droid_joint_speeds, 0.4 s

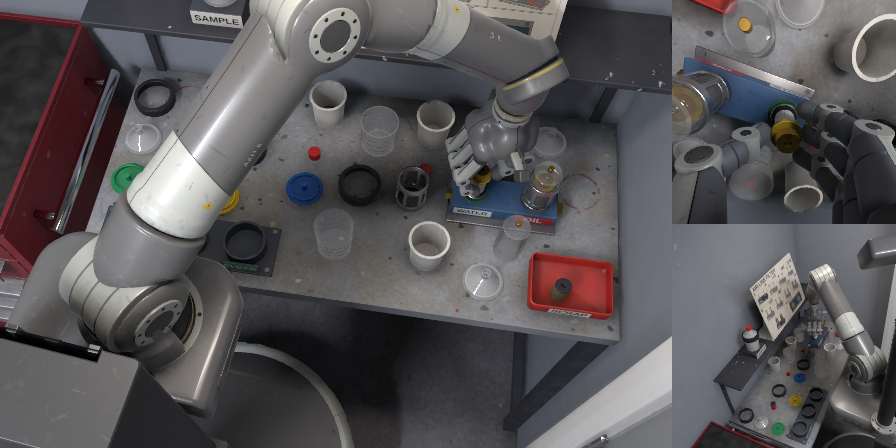R joints 30 47 -19 88 -144 -60 25, 496 -410 112, -2 6 -100, -39 92 6, 32, tips 0 -26 175, 30 22 177, 0 29 179, -30 22 177. Torso joints 856. Base. Camera -183 -330 1199, 43 12 -90, 24 -97 -1

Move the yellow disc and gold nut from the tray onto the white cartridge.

[-0.01, -0.01, 0.00, 0.02, 0.00, 0.01, 0.00, 0.77, 0.000, -0.018, 0.004, 0.000, 0.008, 0.000, 0.000, 0.028, 0.006, 0.000, 0.008, 0.000, 0.000, 0.000, 0.000, 0.000]
